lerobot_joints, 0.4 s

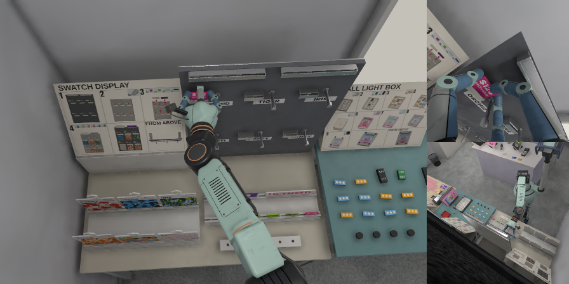R joints -22 29 78 72 -22 -4, 767 209 556, 97 1 -26, 13 -89 44, 36, tips 0 -37 147, -6 -3 134, -30 17 147. Torso joints 309. Base. Camera 207 200 1425, 41 -2 -91, -5 -100 0
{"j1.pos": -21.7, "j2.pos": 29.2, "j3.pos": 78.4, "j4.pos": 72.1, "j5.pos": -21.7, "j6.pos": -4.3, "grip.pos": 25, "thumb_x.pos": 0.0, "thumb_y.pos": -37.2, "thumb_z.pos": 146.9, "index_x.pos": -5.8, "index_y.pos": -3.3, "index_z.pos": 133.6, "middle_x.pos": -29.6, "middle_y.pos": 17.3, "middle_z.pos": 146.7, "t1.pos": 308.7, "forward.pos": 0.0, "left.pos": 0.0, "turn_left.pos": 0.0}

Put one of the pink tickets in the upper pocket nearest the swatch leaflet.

{"j1.pos": -22.3, "j2.pos": 30.0, "j3.pos": 78.3, "j4.pos": 72.0, "j5.pos": -23.2, "j6.pos": -6.9, "grip.pos": 15, "thumb_x.pos": 0.0, "thumb_y.pos": -32.9, "thumb_z.pos": 145.9, "index_x.pos": -5.4, "index_y.pos": -2.9, "index_z.pos": 133.8, "middle_x.pos": -25.9, "middle_y.pos": 13.2, "middle_z.pos": 145.7, "t1.pos": 308.7, "forward.pos": -0.1, "left.pos": 0.0, "turn_left.pos": 0.0}
